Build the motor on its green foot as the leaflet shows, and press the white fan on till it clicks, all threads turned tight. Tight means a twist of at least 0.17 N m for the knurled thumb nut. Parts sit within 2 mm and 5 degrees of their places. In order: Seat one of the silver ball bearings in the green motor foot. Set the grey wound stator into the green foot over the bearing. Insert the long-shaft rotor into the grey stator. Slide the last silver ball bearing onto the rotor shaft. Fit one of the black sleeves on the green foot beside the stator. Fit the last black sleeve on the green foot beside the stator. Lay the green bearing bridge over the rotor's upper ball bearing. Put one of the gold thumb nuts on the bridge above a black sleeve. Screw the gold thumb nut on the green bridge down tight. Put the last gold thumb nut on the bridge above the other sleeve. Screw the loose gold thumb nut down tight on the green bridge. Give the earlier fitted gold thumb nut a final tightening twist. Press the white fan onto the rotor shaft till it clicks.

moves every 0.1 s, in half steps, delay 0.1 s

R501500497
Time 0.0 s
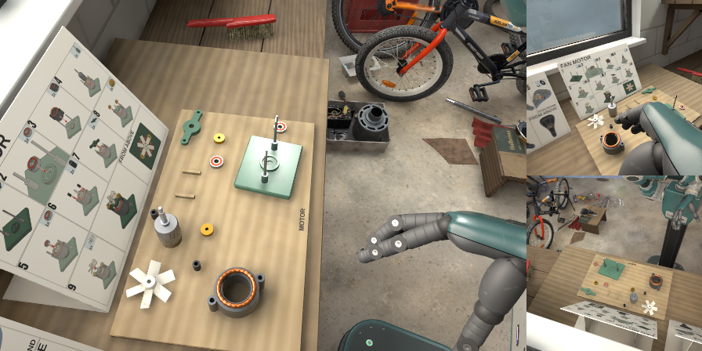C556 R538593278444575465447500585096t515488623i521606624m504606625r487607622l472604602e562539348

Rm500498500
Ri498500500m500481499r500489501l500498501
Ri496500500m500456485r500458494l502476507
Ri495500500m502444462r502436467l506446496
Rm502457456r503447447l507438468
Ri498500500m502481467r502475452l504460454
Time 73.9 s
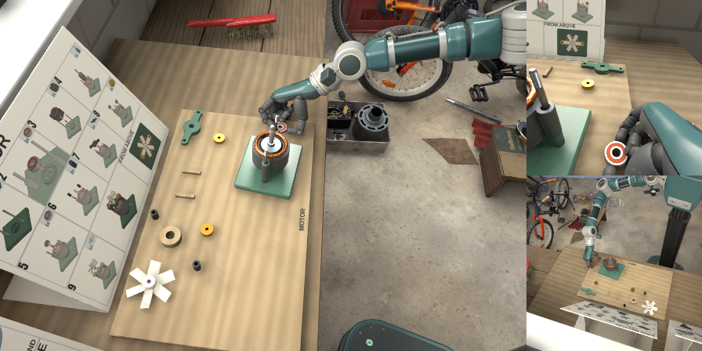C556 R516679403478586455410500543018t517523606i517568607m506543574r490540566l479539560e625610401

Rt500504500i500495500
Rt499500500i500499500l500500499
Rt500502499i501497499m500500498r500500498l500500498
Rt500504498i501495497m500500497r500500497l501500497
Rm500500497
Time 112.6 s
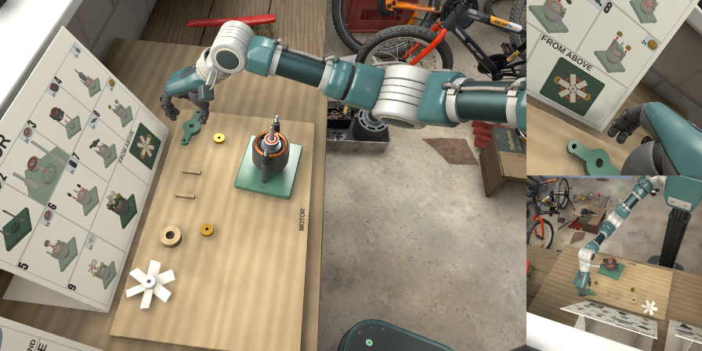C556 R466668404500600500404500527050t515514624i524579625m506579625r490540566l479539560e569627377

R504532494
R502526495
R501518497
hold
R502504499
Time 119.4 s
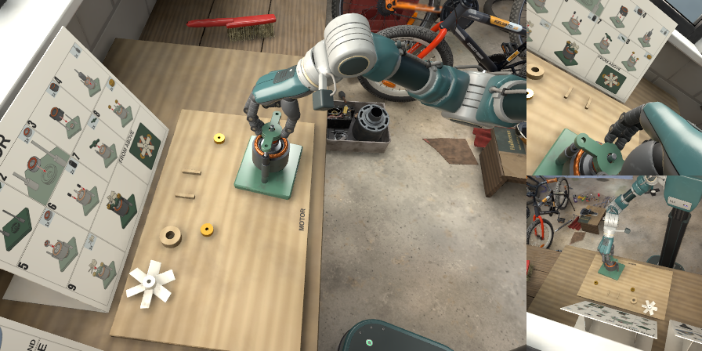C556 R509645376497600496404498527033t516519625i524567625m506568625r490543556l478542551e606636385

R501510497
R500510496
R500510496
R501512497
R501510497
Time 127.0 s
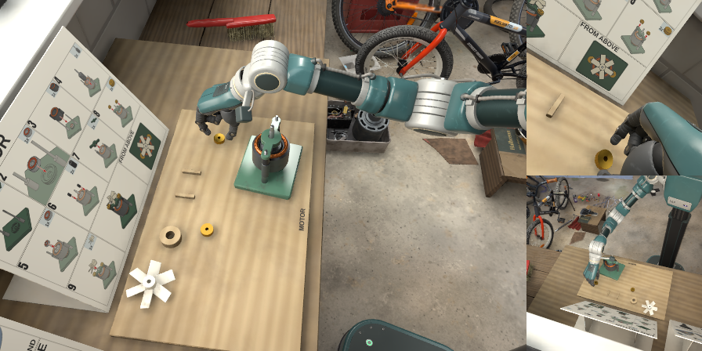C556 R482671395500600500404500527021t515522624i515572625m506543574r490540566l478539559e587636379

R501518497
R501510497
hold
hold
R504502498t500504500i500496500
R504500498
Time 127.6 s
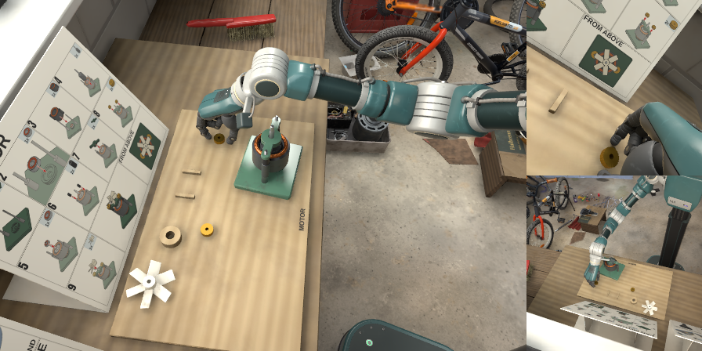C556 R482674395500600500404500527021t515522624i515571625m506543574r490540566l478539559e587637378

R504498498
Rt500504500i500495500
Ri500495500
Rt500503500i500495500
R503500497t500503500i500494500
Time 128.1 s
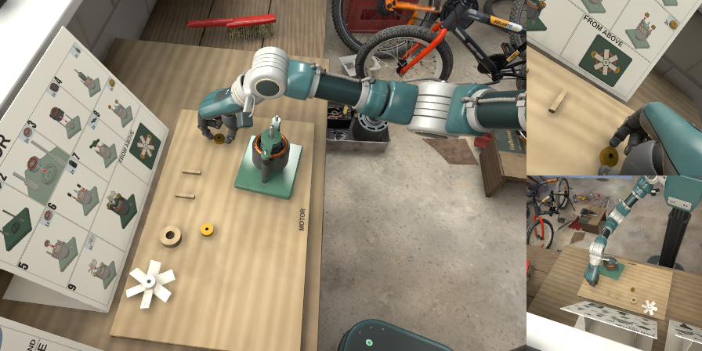C556 R482674395500600500404500527013t515527624i515567626m506543574r490540566l478539559e587637378

Rt500504500i501494499
Rt499500500i500497499
Rt500504499i501493498m500500499r500500499l501501499
Rt500508498i501490497m500500497r500500497l501501497
Rt501508498
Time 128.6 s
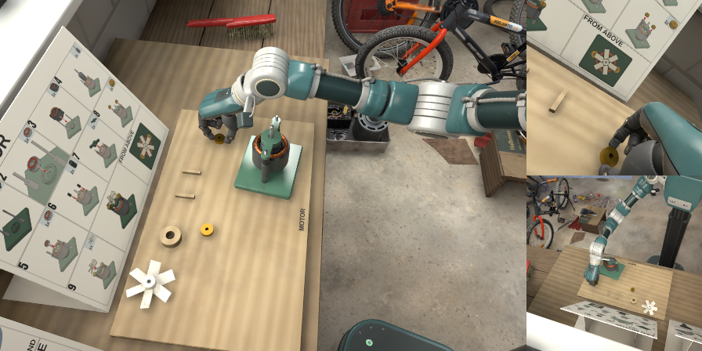C556 R483674395500600500404500527011t515528624i515565626m506543574r490540566l479539559e587637378

Rt501508498m500500497r500500497
Rm500500497r500500497l500500498
R501496497m500500497l500500498
R501484497m500500497r500500497l501501498
R501468497m500500497r500500497l501501498
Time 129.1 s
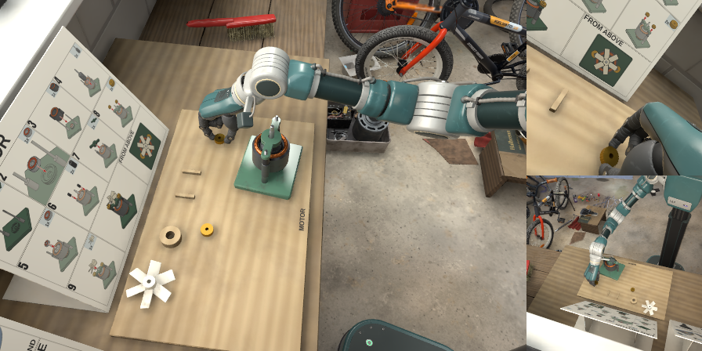C556 R483674395500600500404500527010t515529624i515564625m506544569r490540561l479540555e587637378

R500440500
R504418498m500500497r500501497l500500498
R513406494500498500500
R531406491500494500500m500500497l499500498
R557420486500484500500
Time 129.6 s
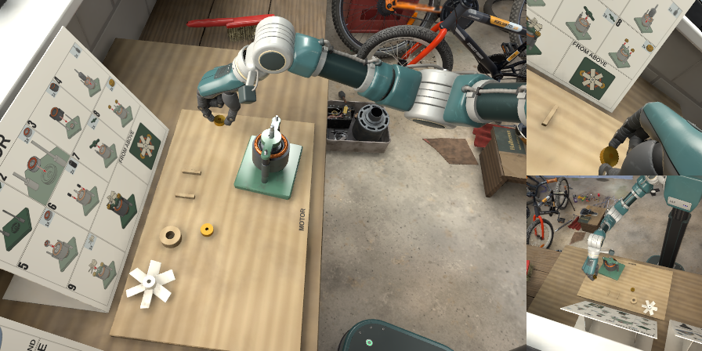C556 R484656395500600500403500526010t515529624i515564625m507544565r491541557l479540552e587633382

R579436481500476500500m500501498r499501499l500501499
R591450479499472498500
R593456478499472498500
R587462480499474498500r500502499l500501500
R577470482500476500500
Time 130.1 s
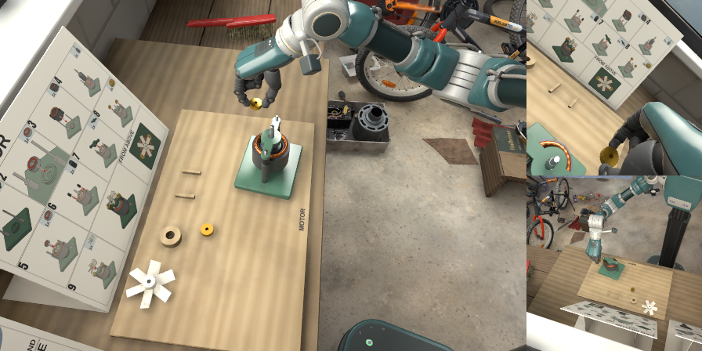C556 R505642391500600501400500506011t515529624i515564625m507545563r490542556l478541551e601629390

R549492488498480501500
R521514493497486499500
R503518497
hold
R500500496500498500500
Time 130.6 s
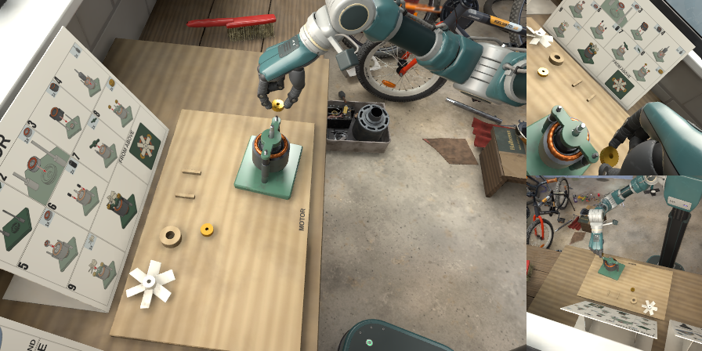C556 R513642389500600500400500493011t515529624i515564625m507545563r490543556l478542551e611627393

hold
hold
hold
R501500493
R502502488
R501502487
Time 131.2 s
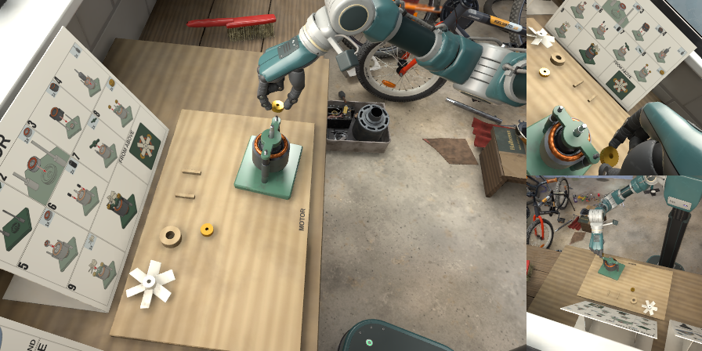C556 R513642388500600500400500492011t515529624i515564625m507545563r490543556l478542551e611627393

R501502487
R501504491
R501508493
R500508496
R500508496
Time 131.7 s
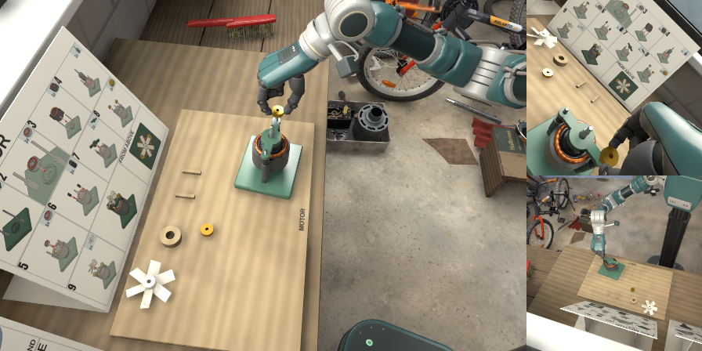C556 R513643387500600500400500492011t515529624i515564625m507545563r490543556l478542551e612628392

R501506497
R501506497
R501508497
R501508497
hold
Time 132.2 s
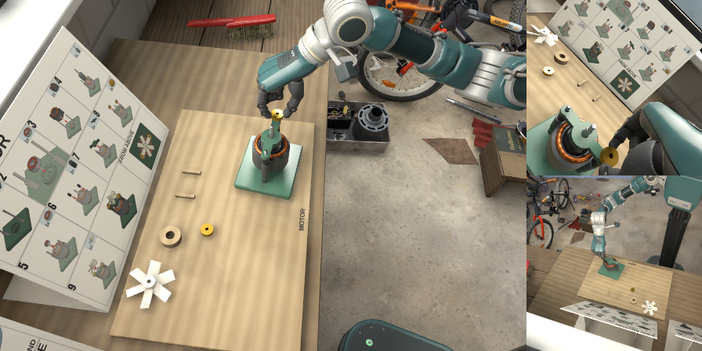C556 R513646387500600500400500492011t515529624i515564625m507545563r490543556l478542551e612629391

R501500497
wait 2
Rt501504499i501496499m500500501r500500501l500500501
Rt500496500i500504500m500500502r500499502
Rt498495500i501505500m500500503l500499502
Rt493497500i507503500m500500503r500499502l501499502
Rt487502500i512498500r500500502l501499502
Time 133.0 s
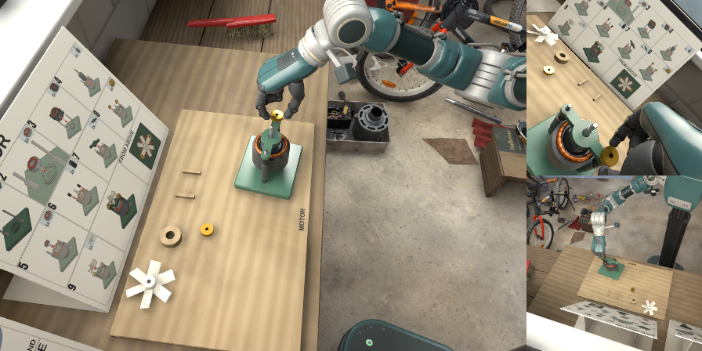C556 R513646387500600500400500492016t515526624i516568625m507545565r490542558l478542552e612629391

Rt485506500i514494500m500500502r500500502
Rt490508500i510492500l500500501
Rt498509500i503492499m500500502r500500501l500500501
Rt505510499i496490498r500500501l500500501
Rt508510499i494489497
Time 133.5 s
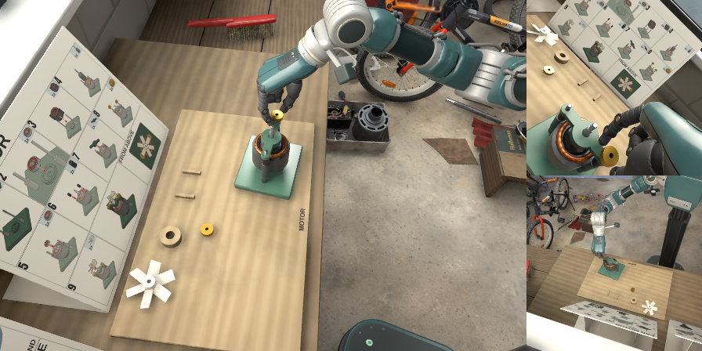C556 R513646387500600500400500492003t500534624i531560625m507545568r490542560l478541554e612629391

Rt508506499i495493498
Rt508505499r500500501l500500501
Rt509505499i495495498m500500501
Rt509505499i494495498
Rt511506498i494495497
Rt511506498i493494497
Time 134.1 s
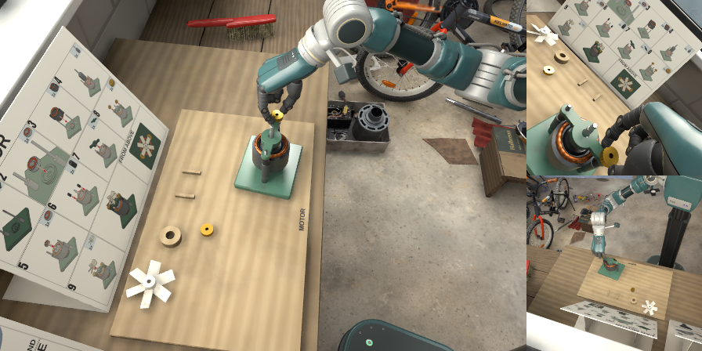C556 R513646387500600500400500492004t504533624i526560625m507545569r490542561l478541556e612629391

Rt511507497i494493497
Rt510509498i495492498
Ri497491498
Rt503499500i497501500
Rt502496500i499504500
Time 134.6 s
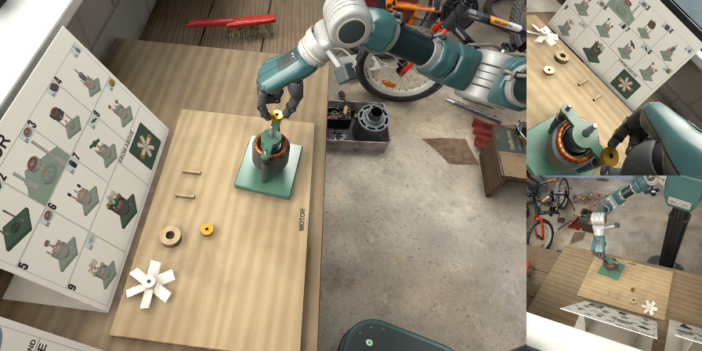C556 R513646387500600500400500492010t514529624i516564626m507545569r490542561l478541556e612629391

Rt501495500i500504500
Rt496497500i504503500
Rt490500500i510499500
Rt485505500i514495500
Rt487507500i513493500
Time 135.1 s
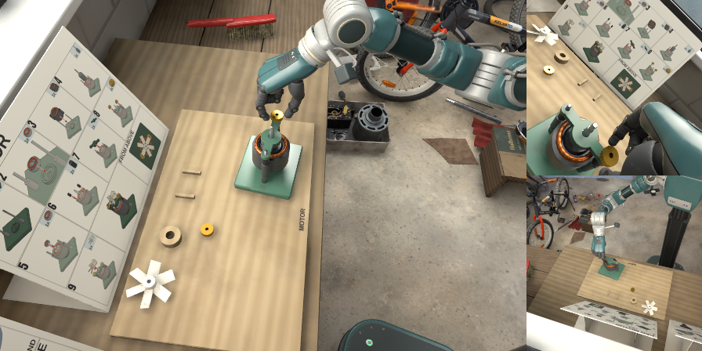C556 R513646387500600500400500492016t511525624i519568626m507545570r490542561l478541556e612629391

Rt494509499i506493499
Rt502510499i498491498
Rt508511499i494489497
Rt509507500i494492498
Rt508505500
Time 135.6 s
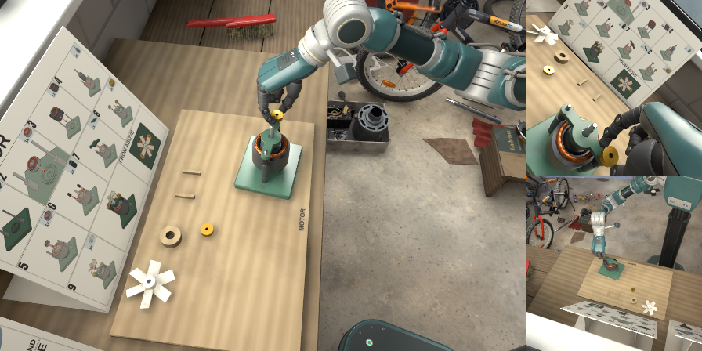C556 R513646387500600500400500492001t501535624i529558625m507545570r490542561l478541556e612629391

Rt509505499i496495498
R501500497t509505499i495495498
Rt510505498i494495497
Rt511506498i494494497
Rt511507497i494493497
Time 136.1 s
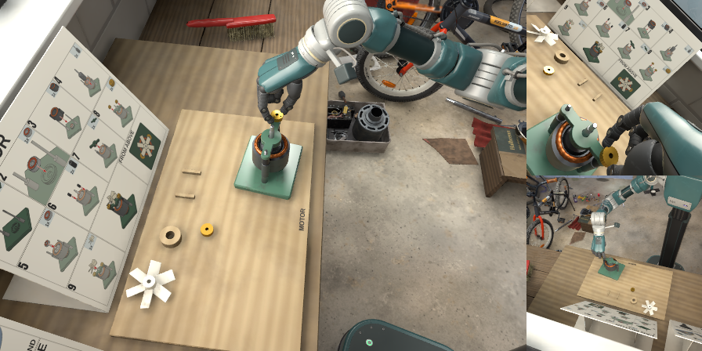C556 R513646387500600500400500492005t505533624i524561625m507545570r490542561l478541556e612629391

Rt510508497i495492497
Rt509509497i496492497
Rt504499500i496501500
R503498497t502497500i498503500
Rt501495500i499505500
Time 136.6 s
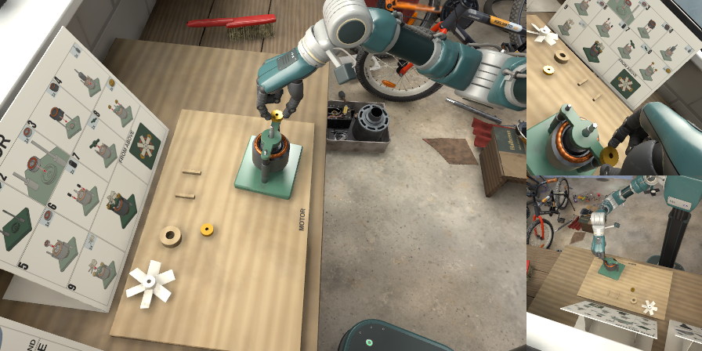C556 R513646387500600500400500492010t514529624i516564625m507545570r490542561l478541556e612629391

Rt498496500i502504500
Rt492499500i508501500
Rt487503500i513496500
Rt486507500i514493500
Rt491508500i508492500
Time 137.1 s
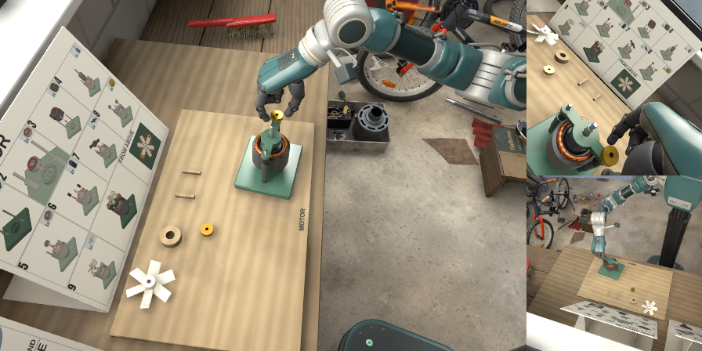C556 R513646387500600500400500492016t508526624i523568625m507545570r490542561l478541556e613629391

Rt499509500i501492499
Rt506511499i495490498
Rt508510499i494490498
Rt508506499i495493498
Rt509505500i496494498
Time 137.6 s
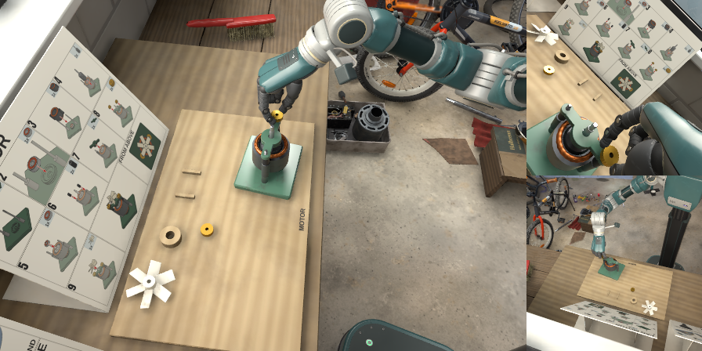C556 R513646387500600500400500492001t502536624i528558625m507545570r490542561l478541556e613629391

Rt509505499i495494497
Rt510505498i495494497
Rt511506498i494494497
Rt511506497i494493497
Rt511508497i494493497
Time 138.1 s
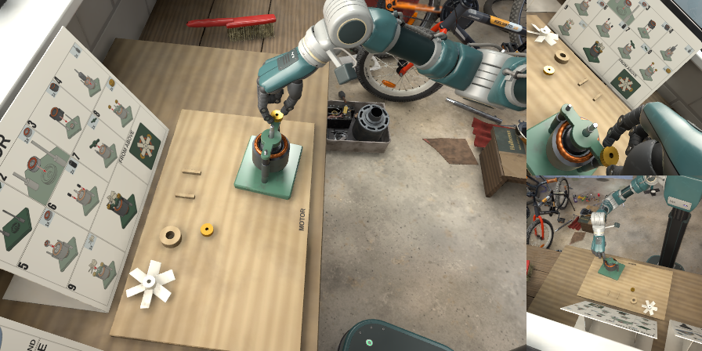C556 R513646387500600500400500492006t507532624i524562625m507545570r490542561l478541556e613629391

Ri495492497
hold
Rt502498500i497502500
Rt501495500i499504500
Rt500495500i500504500
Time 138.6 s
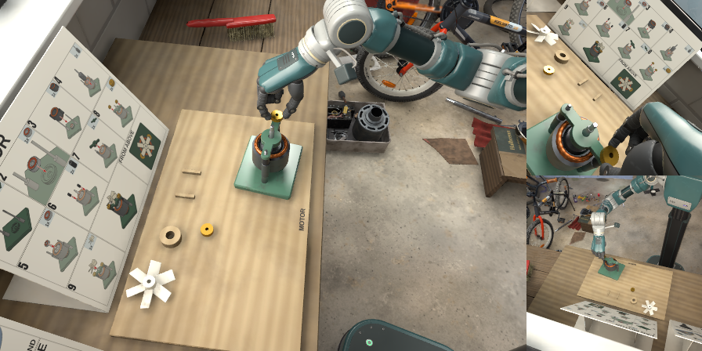C556 R513646387500600500400500492010t515530624i516565625m507545570r490542561l478541556e613629391

Rt495497500i505502500
Rt489501500i511499500
Rt485505500i514495500
Rt488508500i511493500
Rt495509500i504492499
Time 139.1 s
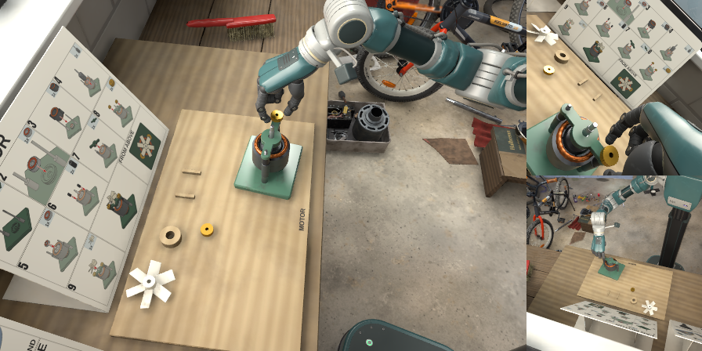C556 R513646387500600500400500492014t505527624i526567625m507545570r490542561l478541556e613629391

Rt504510499i498490498
Rt508511499i494489498
Rt509506500i495493499
Ri495494498
Rt509505499
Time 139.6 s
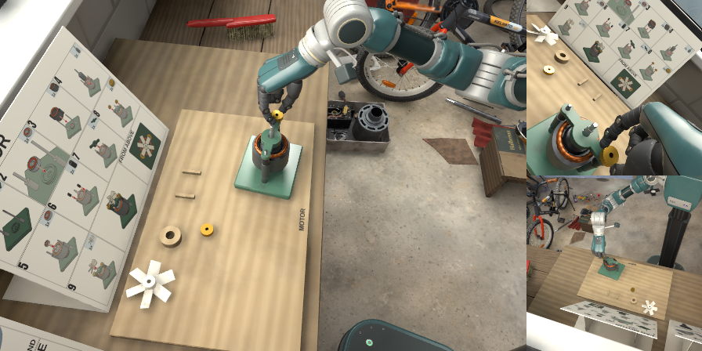C556 R513646387500600500400500492001t502536624i528558625m507545570r490542561l478541556e613629391

Rt510505498i495494497
Rt510506498i494494497
Rt511506498i493494497
Rt511507498i494493497
Rt510508497i495492497
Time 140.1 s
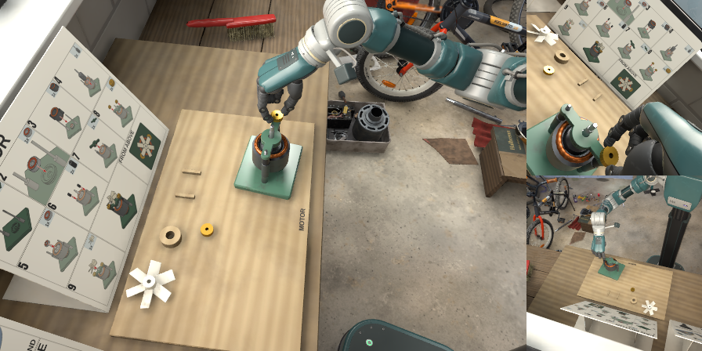C556 R513646387500600500400500492007t508531624i522562625m507545570r490542561l478541556e613629391

Rt508509497i496491497
Rt504499500i497501500
Rt502496500i499504500
Rt501495500i500505500
Rt496496500i503503500
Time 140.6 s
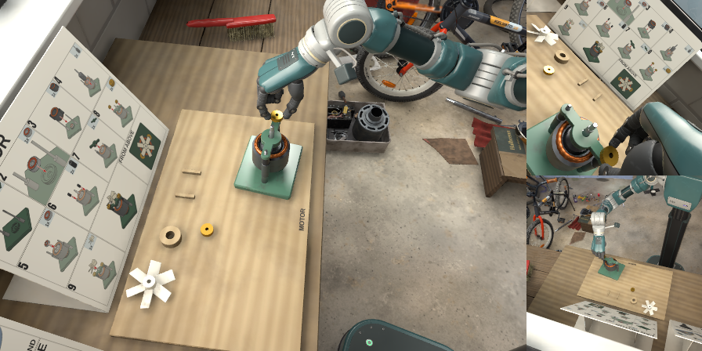C556 R513646387500600500400500492012t515528624i515566625m507545570r490542561l478541556e613629391

Rt490499500i508500500
Rt485504500i513495500
Rt486507500i513493500
Rt493508500i508492500
Rt501510500i500491499
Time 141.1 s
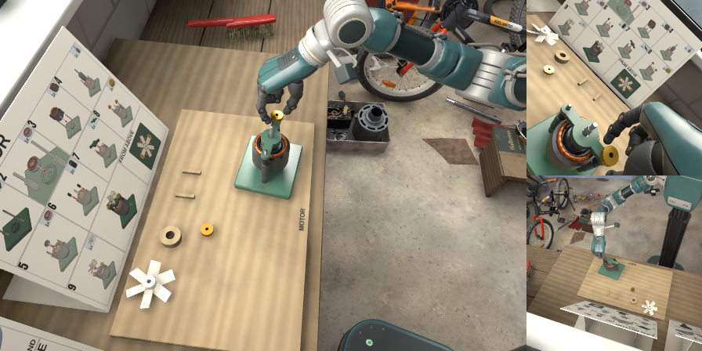C556 R513646387500600500400500492012t502528624i528565625m507545570r490542561l478541556e613629391

Rt507511499i495490498
Rt508510498i494490497
Rt508505499i495494498
Rt509505499
Rt510505499i495495497
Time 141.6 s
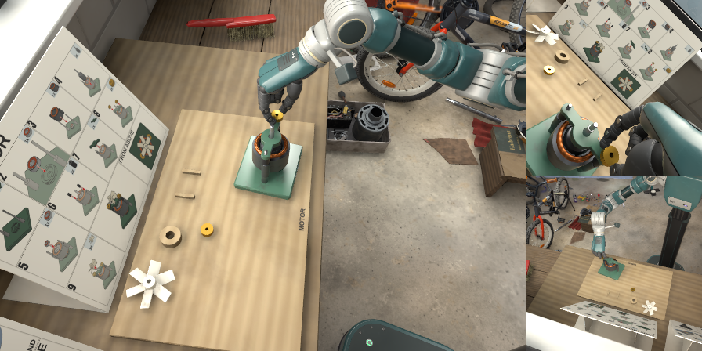C556 R513646387500600500400500492001t502535624i528558625m507545570r490542561l478541556e613629391

Rt510506498i494495497
Rt510506498i493494497
Rt511507498i494493498
Ri495492497
Rt509509497i496491497
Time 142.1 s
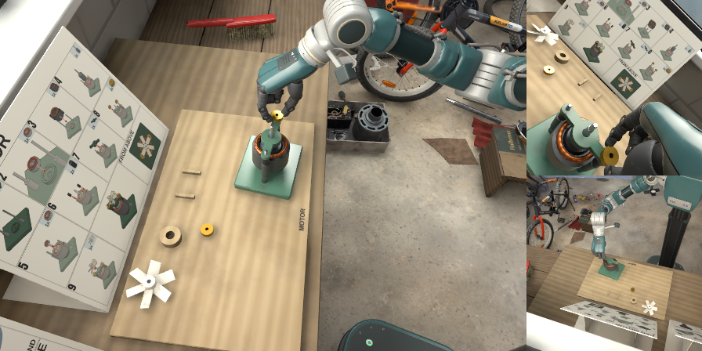C556 R513646387500600500400500492008t509531624i521563625m507545570r490542561l478541556e613629391

hold
Rt503497500i498502500
Rt501495500i499505500
Rt498495500i501505500
R501500497t493497500i507502500
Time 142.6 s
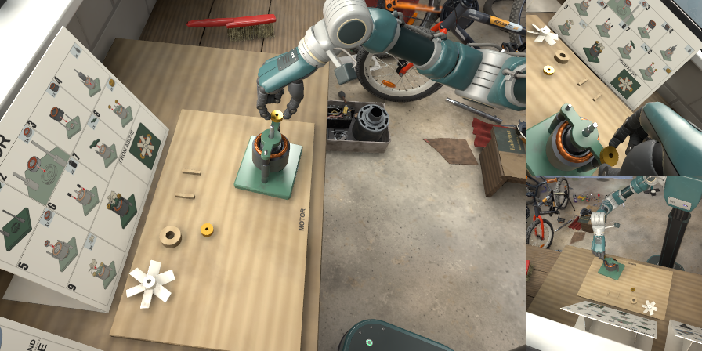C556 R513646387500600500400500492013t516528624i515566625m507545570r490542561l478541556e613629391

Rt487502500i512497500
Rt485506500i514493500
Rt489508500i509492500
Rt498509499i503492499
Rt505511499i496491498
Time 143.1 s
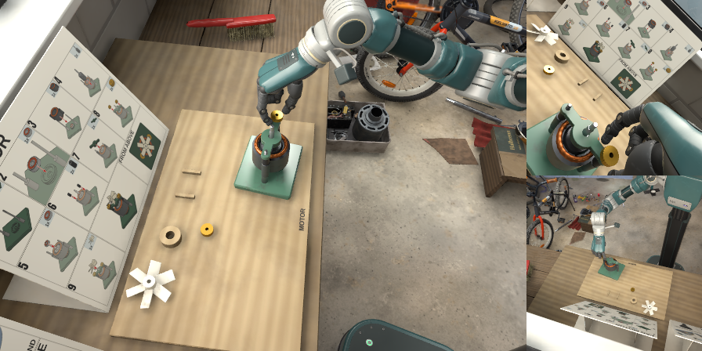C556 R513646387500600500400500492009t500529625i530563626m507545570r490542561l478541556e613629391

Rt508511499i494490498
Rt508506500i495493498
Rt509505500i496494498
Rt509505499i495494497
Rt510505498i494495497
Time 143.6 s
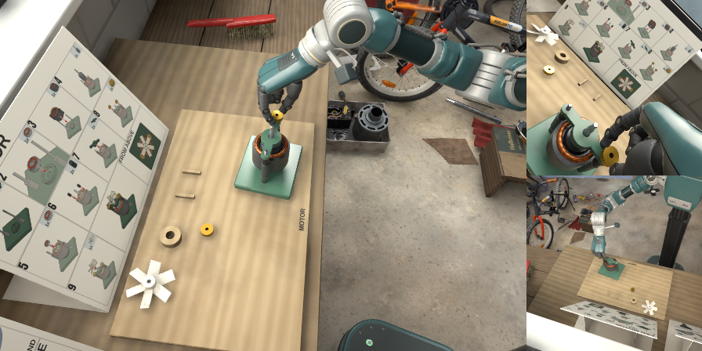C556 R513646387500600500400500492002t502535624i527559625m507545570r490542561l478541556e613629391

Rt511506498i494494497
Rt511506497i494493497
Rt510508497i494492497
Rt509509497
Rt508509498i497491498
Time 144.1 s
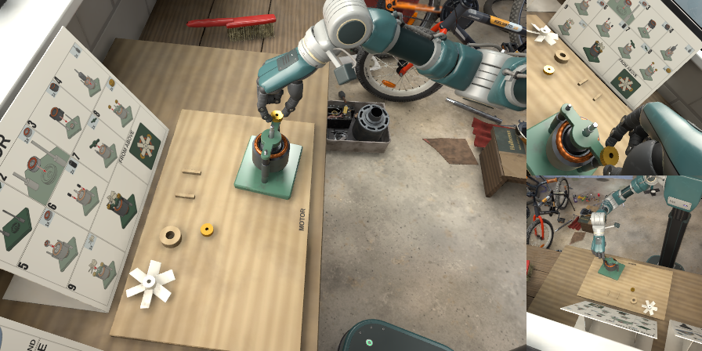C556 R513646387500600500400500492009t511530624i520563625m507545570r490542561l478541556e613629391

Rt503498500i498501500
Rt502495500i499504500
Rt500495500i500505500
Rt496497500i504503500
Rt489501500i509499500
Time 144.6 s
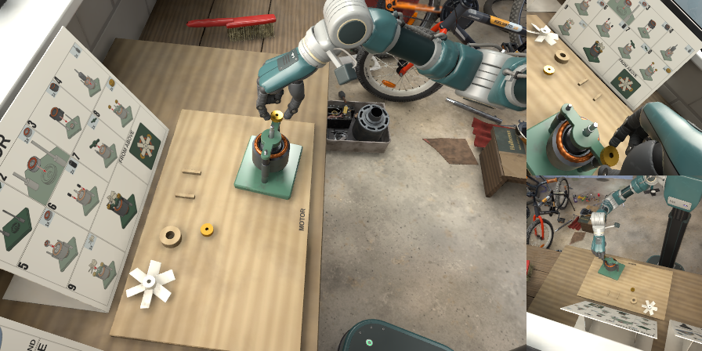C556 R513646387500600500400500492015t516526624i516567625m507545570r490542561l478541556e613629391

Rt485505500i513495500
Rt486507500i512493500
Rt494508500i506492500
Rt503510499i499491498
Rt508511499i494489497
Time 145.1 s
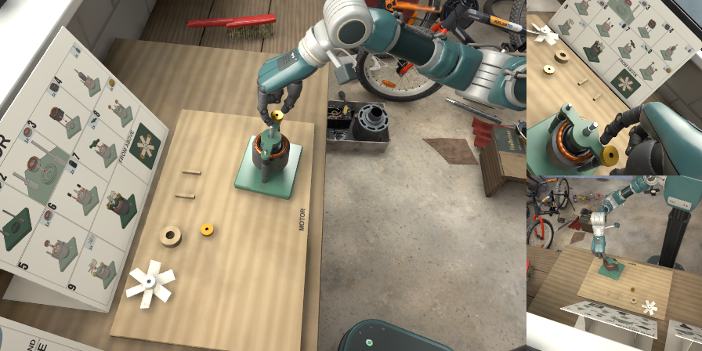C556 R513646387500600500400500492008t499531624i531562626m507545570r490542561l478541556e613629391

Rt510507500
Ri496494498
Rt509505499i496494498
Rt509506499i495494498
Rt510506498i494494498
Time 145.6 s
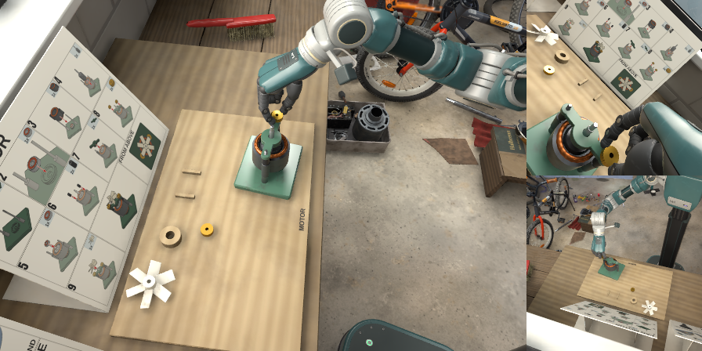C556 R513646387500600500400500492003t503534625i527559625m507545570r490542561l478541556e613629391

Rt510506497i493494497
Rt511507497i494493497
Rt510508497i494492497
Rt509509497
Rt503499500i496501500
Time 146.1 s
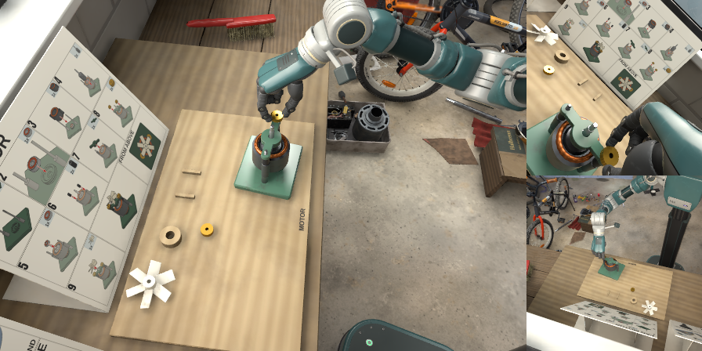C556 R513646387500600500400500492009t512530624i519564626m507545570r490542561l478541556e613629391

Rt502497500i499503500
Rt500495500i499505500
Rt498496500i502503500
Rt492499500i507501500
Rt487503500i513497500
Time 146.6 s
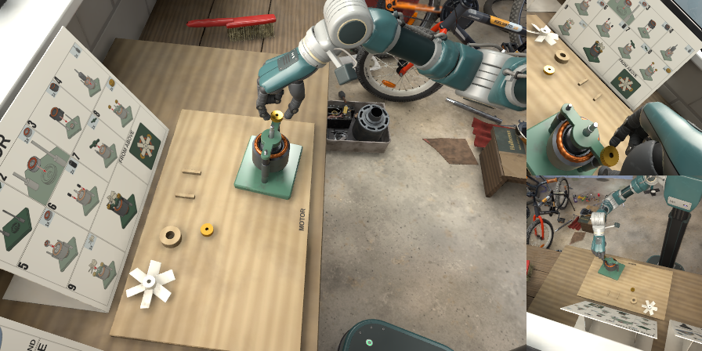C556 R513646387500600500400500492016t515525624i516568626m507545570r490542561l478541556e613629391

Rt486507500i514494500
Rt491508500i509492499
Rt499509500i501491499
Rt506511499i495490498
Rt508510499i494490498
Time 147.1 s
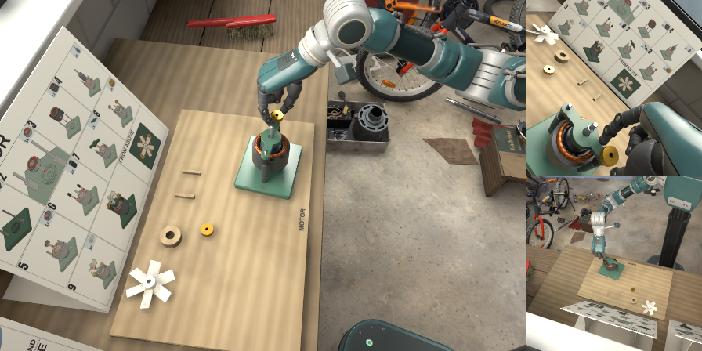C556 R513646387500600500400500492005t500533624i531560625m507545570r490542561l478541556e613629391

Rt508506499i495493498
Rt509505499
Rt509505499i495494497
Rt510505498i495495497
Rt510506498i493494497
